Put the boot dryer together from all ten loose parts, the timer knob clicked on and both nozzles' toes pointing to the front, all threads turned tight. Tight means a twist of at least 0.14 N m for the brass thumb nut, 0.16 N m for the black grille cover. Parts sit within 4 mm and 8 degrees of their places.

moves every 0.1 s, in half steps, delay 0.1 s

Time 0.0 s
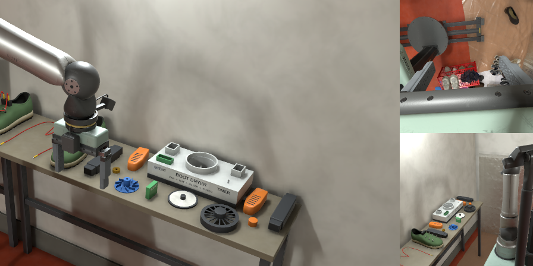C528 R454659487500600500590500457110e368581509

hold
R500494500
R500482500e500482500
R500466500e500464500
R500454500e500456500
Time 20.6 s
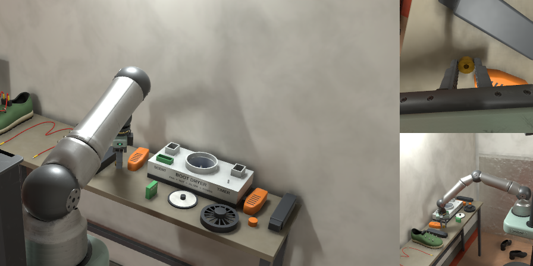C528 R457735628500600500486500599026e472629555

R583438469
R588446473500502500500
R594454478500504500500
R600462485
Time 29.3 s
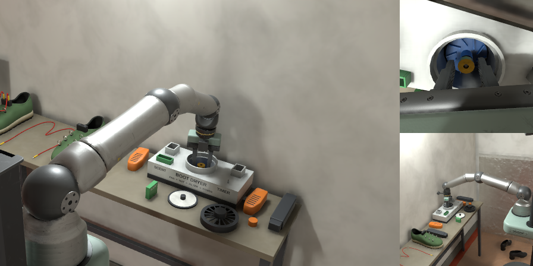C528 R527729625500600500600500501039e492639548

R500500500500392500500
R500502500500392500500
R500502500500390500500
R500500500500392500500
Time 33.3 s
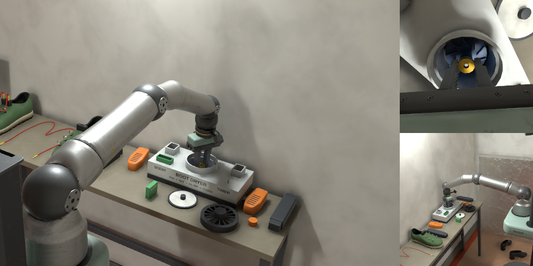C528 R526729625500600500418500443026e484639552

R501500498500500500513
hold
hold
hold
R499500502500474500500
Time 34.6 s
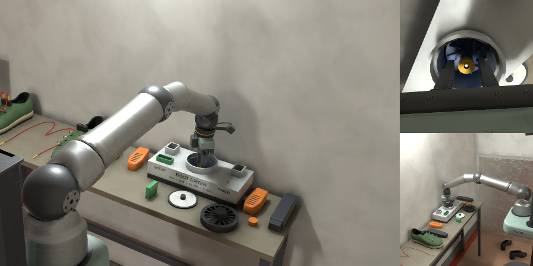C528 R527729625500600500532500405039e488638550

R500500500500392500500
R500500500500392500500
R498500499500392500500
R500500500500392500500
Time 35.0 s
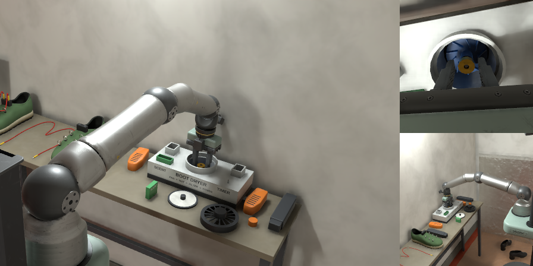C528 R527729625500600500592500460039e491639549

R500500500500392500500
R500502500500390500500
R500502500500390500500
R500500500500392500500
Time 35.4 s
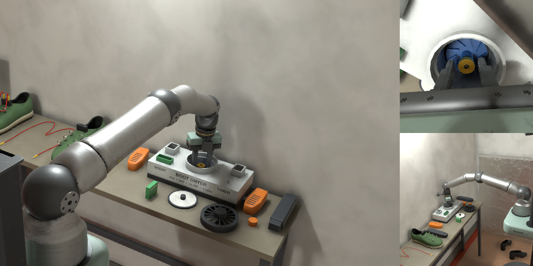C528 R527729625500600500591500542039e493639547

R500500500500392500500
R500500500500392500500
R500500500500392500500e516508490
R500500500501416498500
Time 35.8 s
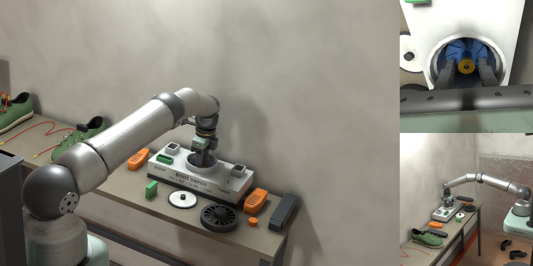C528 R526730625500600500530500595039e496641546

R502500501500460500500
hold
R498500499500500500500
hold
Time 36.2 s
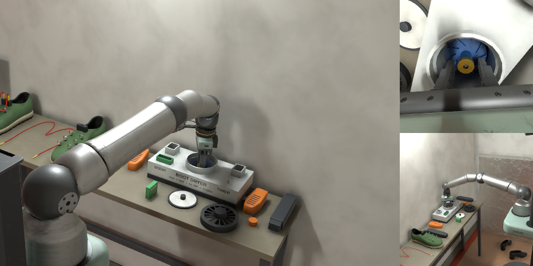C528 R527730626500600500492500600039e497642545

hold
R502502501500500500461
hold
hold
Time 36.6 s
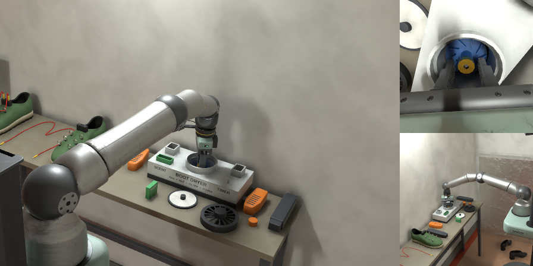C528 R527729625500600500492500600027e498642545

hold
R500500500500526500500
R500500500500570500500
R500500500500598500500
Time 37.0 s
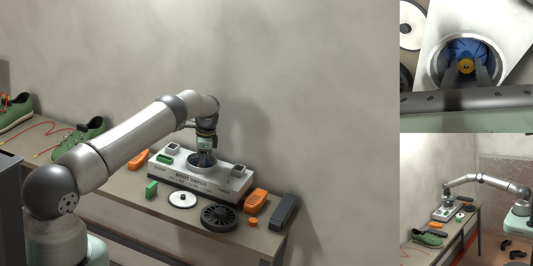C528 R527729625500600500500500600026e497641545

R500500500500608500500
R500500500500608500500
R500500500500608500500
R500500500500608500500
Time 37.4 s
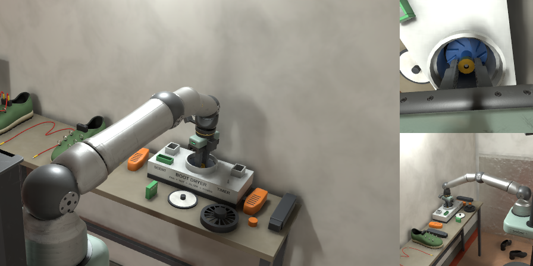C528 R527729625500600500571500570026e495640546

R500500500500610500500
R500500500500610500500
R500500500500608500500
R500500500500608500500
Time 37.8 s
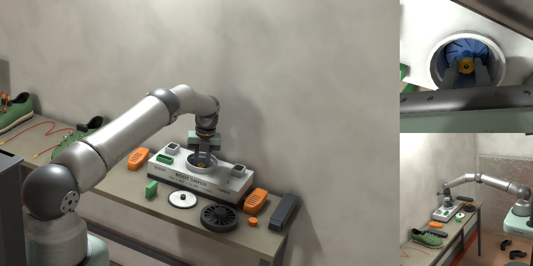C528 R527730625500600500600500494026e492639548

R500500500500610500500
R500500500500610500500
R500500500500608500500
R502500501500608500500
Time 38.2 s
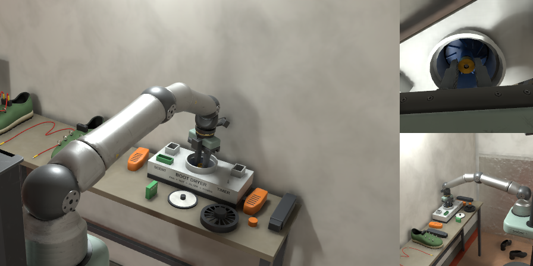C528 R526730625500600500562500422026e489638550

R502500501500608500500
R500500500500608500500
R500500500500608500500
R500500500500610500500
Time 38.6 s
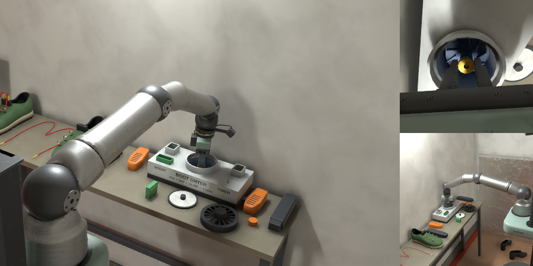C528 R526730625500600500484500401026e486638551

R501500498500610500500
R501500498500584500500
R501500498500538500500
hold
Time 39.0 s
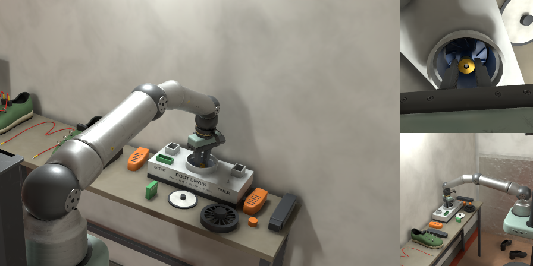C528 R526730625500600500420500440026e483639553

hold
R501500498500500500513
hold
hold
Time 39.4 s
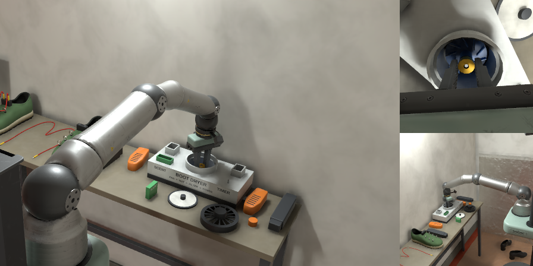C528 R527730625500600500418500443039e483639553

hold
R500500500500492500500
R500500500500454500500
R499500502500412500500e518500491
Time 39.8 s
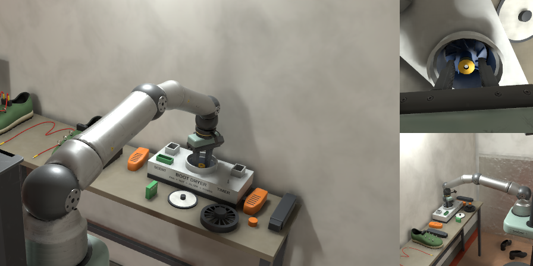C528 R527730625500600500422500437039e483638553

R500500500500396500500
R500500500500392500500
R500500500500390500500
R500500500500392500500
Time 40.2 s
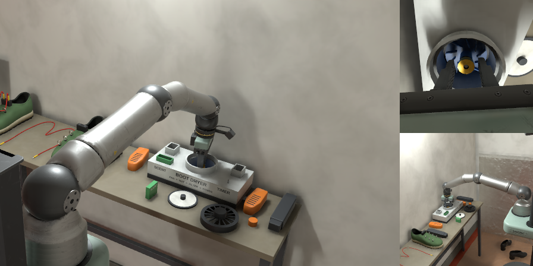C528 R526730625500600500491500400039e487638551

R500500500500392500500
R499500502500390500500
R500502500500392500500
R501500498500392500500
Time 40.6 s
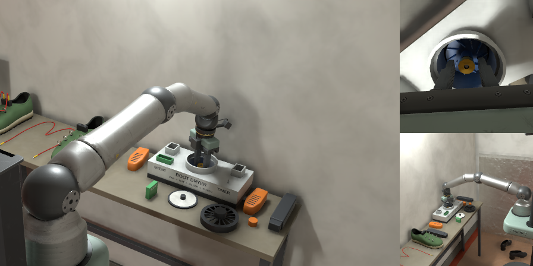C528 R527730625500600500568500426039e489639549

R500500500500392500500
R500500500500392500500
R500500500500390500500
R500500500500390500500
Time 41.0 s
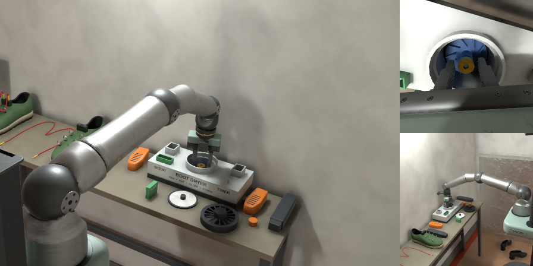C528 R527730625500600500600500501039e492639548

R500502500500392500500
R497502501500392500500
R500500500500392500500
R500500500500392500500
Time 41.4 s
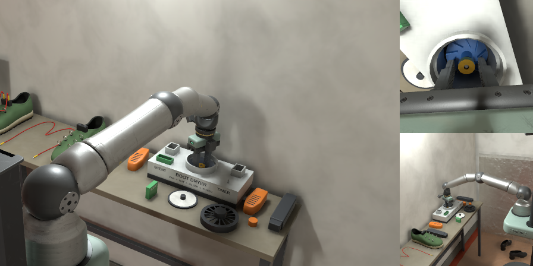C528 R526730625500600500566500575039e495640547

R500500500500392500500
R500498500500398500500
R502500501500438500500
R500500500500480500500
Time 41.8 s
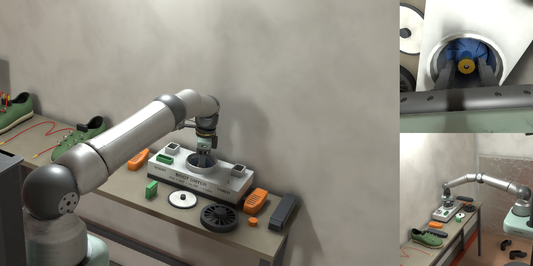C528 R527730625500600500496500600039e497641545

hold
hold
R500500500500500500461
hold
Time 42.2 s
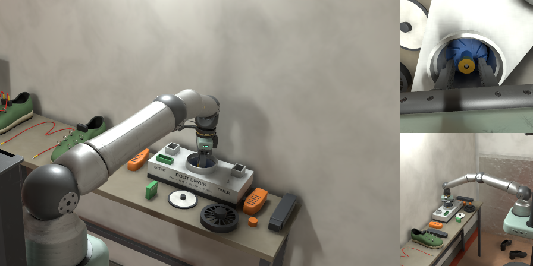C528 R527730625500600500492500600039e497642545

hold
hold
R500500500500508500500
R500500500502546501500
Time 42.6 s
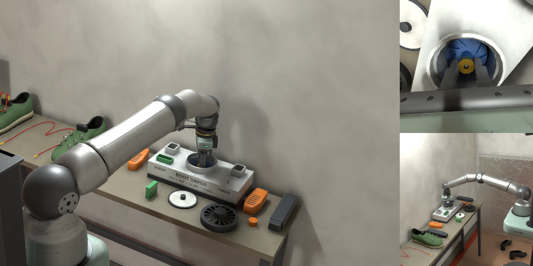C528 R527730625500600500493500600026e497642545

R500500500502588501500e499492497
R500502500500606500500
R500502500500608500500
R500500500500608500500
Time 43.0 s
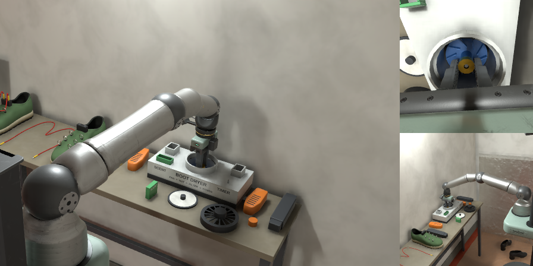C528 R527730625500600500555500583026e496641546

R500500500500610500500
R500500500500608500500
R500500500500608500500
R500500500500608500500
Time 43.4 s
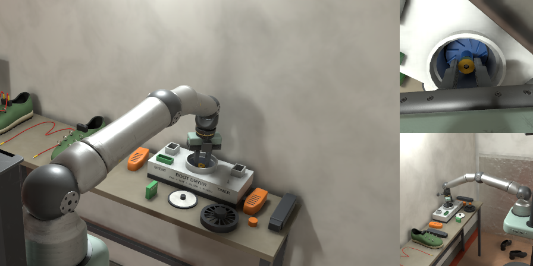C528 R527730625500600500599500515026e493639547

R500500500500610500500
R500500500500610500500
R500502500500608500500
R502502501500608500500
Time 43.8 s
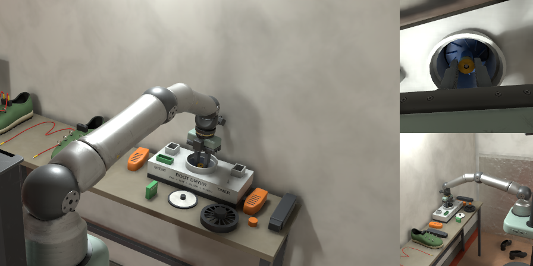C528 R527730625500600500577500436026e490638549

R502502501500608500500
R502502501500610500500
R500502500500610500500
R500500500500608500500
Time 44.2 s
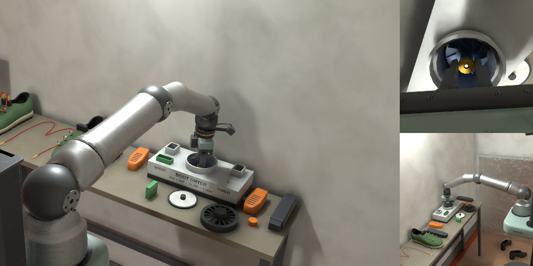C528 R526730625500600500504500400026e487639551

R500500500500608500500
R500500500500608500500
R500500500500600500500
R500500500500562500500
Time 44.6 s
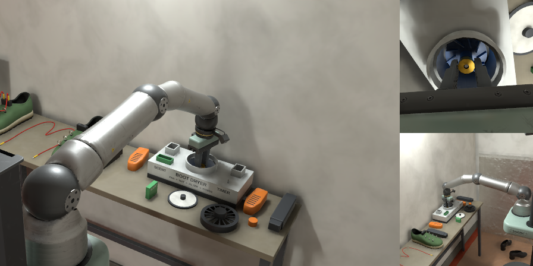C528 R527730625500600500430500429026e484639552

R500500500500522500500
hold
hold
R501500498500500500513
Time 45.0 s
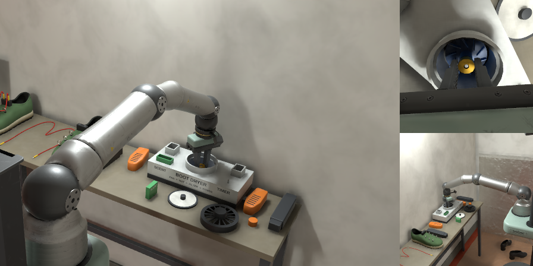C528 R527730625500600500418500443026e483639553

hold
hold
hold
R500500500500492500500
R500500500500454500500
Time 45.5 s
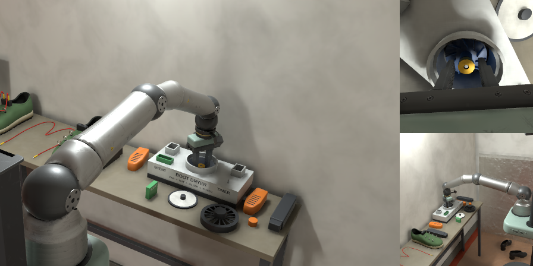C528 R527730625500600500418500443039e483639553

R500500500500412500500e519500493
R500500500500396500500
R499500502500392500500
R500500500500390500500
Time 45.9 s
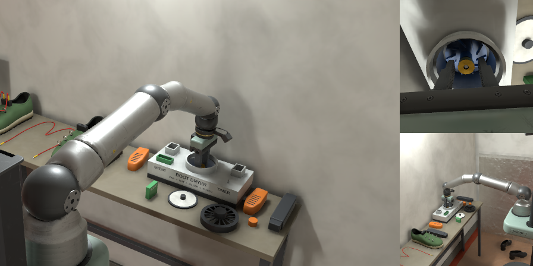C528 R527730625500600500460500408039e486638551

R500500500500392500500
R500500500500392500500
R500500500500392500500
R500500500500392500500
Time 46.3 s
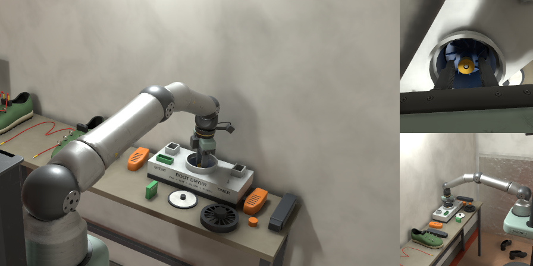C528 R527730625500600500541500409039e488638550

R500500500500392500500
R500502500500390500500
R501500498500392500500
R500500500500392500500
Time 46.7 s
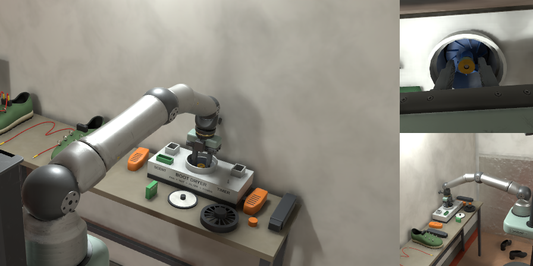C528 R527730625500600500595500470039e492639548

R499500502500392500500
R500502500501392498500
R500500500501390498500
R500500500500392500500
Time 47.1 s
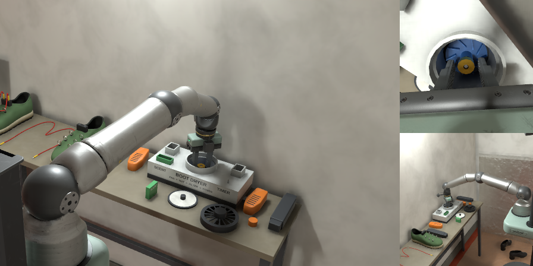C528 R527730625500600500586500550039e494640547

R500500500500392500500
R500500500500392500500
R500500500500398500500
R500500500500438500500
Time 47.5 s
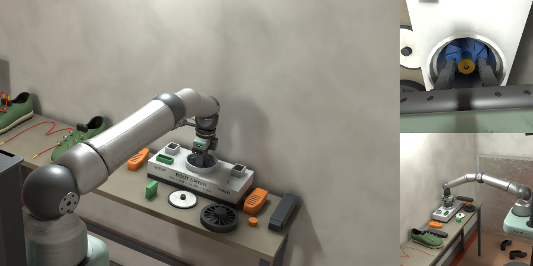C528 R527730625500600500520500598039e497641545

R500500500501480498500
hold
R500500500500500500500
hold
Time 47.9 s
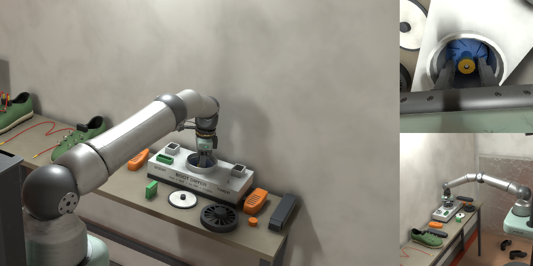C528 R527730625500600500492500600039e497641545

R499500502500500500461
hold
hold
R500500500
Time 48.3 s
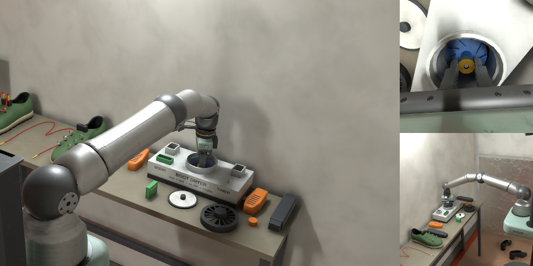C528 R527730625500600500492500600026e497641545

R500500500500508500500
R500500500500546500500
R500500500499588502500e496500500
R500500500499606502500
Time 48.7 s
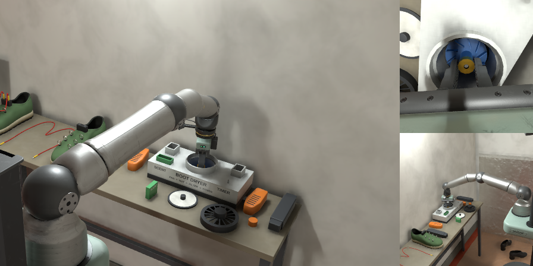C528 R527730625500600500517500599026e497641545

R500500500500608500500
R500500500500608500500
R499500502500608500500
R499500502500610500500
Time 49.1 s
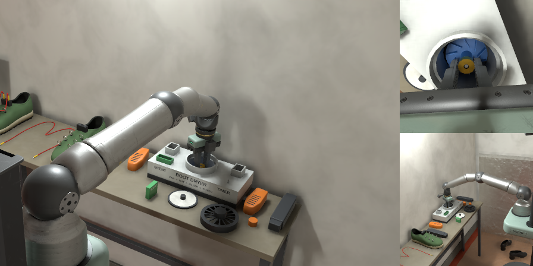C528 R527730625500600500584500554026e495640546

R499500502500610500500
R499500502500608500500
R499500502500608500500
R500500500500608500500
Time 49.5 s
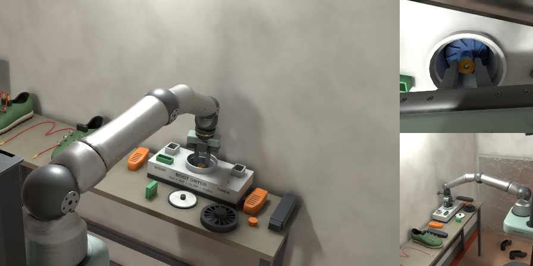C528 R527730625500600500596500473026e492639548

R502500501500608500500
R502500501500608500500
R502500501500608500500
R502500501500610500500
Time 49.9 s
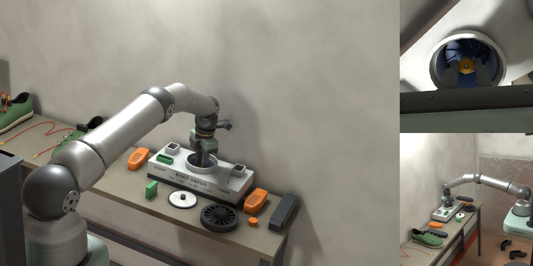C528 R526730625500600500545500411026e489639550

R502500501500610500500
R502500501500608500500
R502500501500608500500
R500500500500608500500
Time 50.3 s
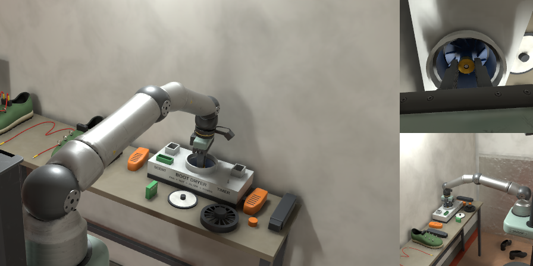C528 R526730625500600500464500407026e486639552

R500500500500602500500
R500500500500562500500
R500500500500520500500
hold
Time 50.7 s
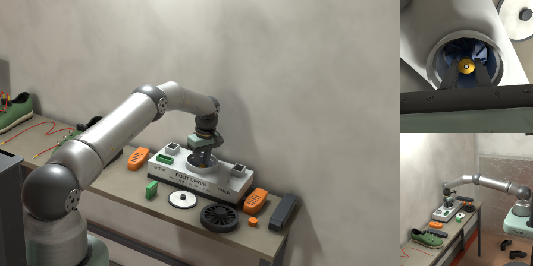C528 R526730625500600500418500443026e483640553

hold
R500500500500500500513
hold
hold
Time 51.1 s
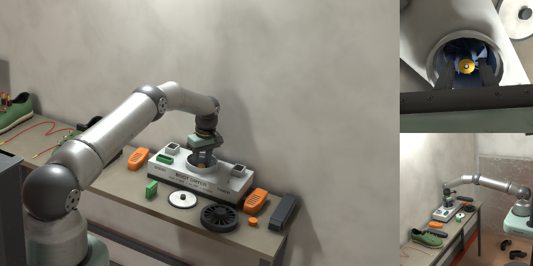C528 R526730625500600500418500443039e483640553

hold
R501500498500476500500
R501500498500430500500e515496492
R500500500500400500500
R502500501500392500500
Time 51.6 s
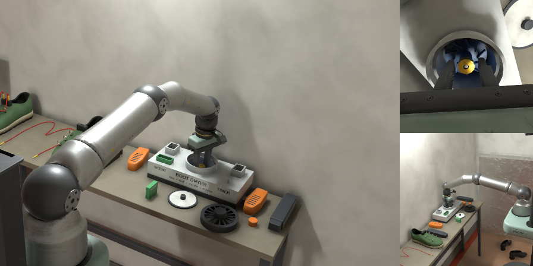C528 R526730625500600500435500424039e485639552

R500500500500392500500
R500500500500392500500
R500500500500392500500
R500500500500392500500
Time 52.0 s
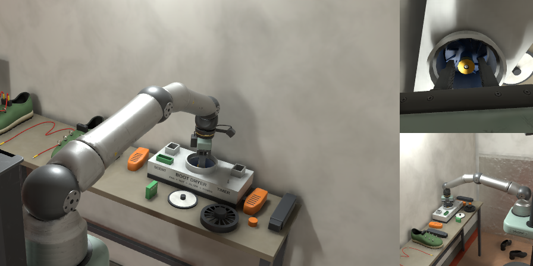C528 R527730625500600500512500401039e488639550

R500500500500392500500
R500500500500390500500
R500500500500390500500
R500500500500392500500
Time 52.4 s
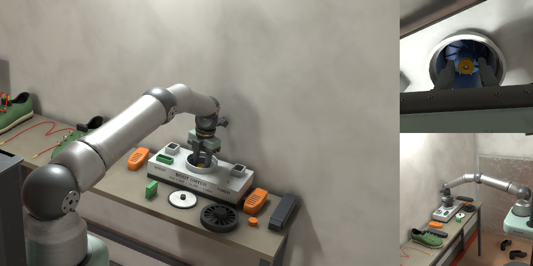C528 R527730625500600500582500442039e490639549

R500500500500392500500
R500500500500392500500
R500500500500392500500
R500500500500392500500
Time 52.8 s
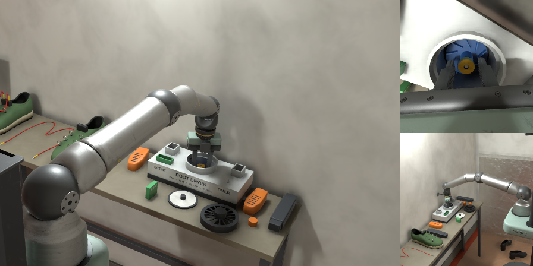C528 R527730625500600500598500522039e493640547

R500500500500392500500
R501500498500390500500
R500500500500390500500
R499500502500392500500
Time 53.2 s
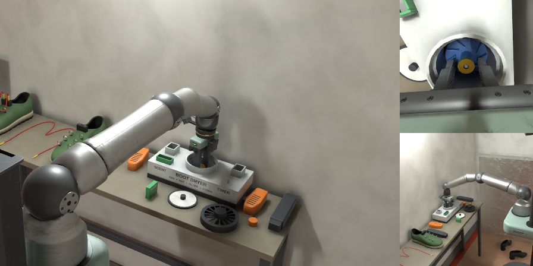C528 R527730625500600500549500587039e496641546

R500500500501418498500
R501500498500462500500
R500500500500490500500
hold
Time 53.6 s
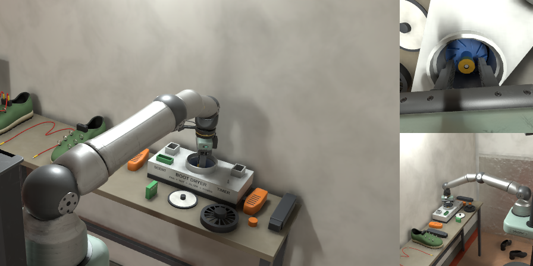C528 R527730625500600500492500600039e497642545

hold
R500500500500502500461
hold
hold
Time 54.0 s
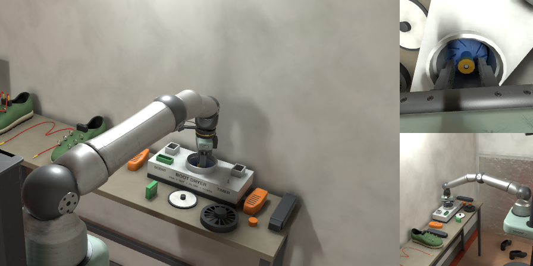C528 R527730625500600500492500600039e497642545

hold
R500500500500524500500
R500500500500568500500e498498499
R500500500500600500500
